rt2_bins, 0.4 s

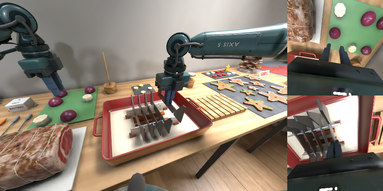R 423 -122 95, 0 0 -100, 25 -97 0, 3. L 448 302 151, 0 0 -100, 97 24 0, 29. Base. Head -3 34. Camera 118 -4 339, 82 -5 -56, -5 -100 0

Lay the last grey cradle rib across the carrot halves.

0 127 133 121 128 128 128 255 128 128 128 128 128 128 188 128 128 128 128 128
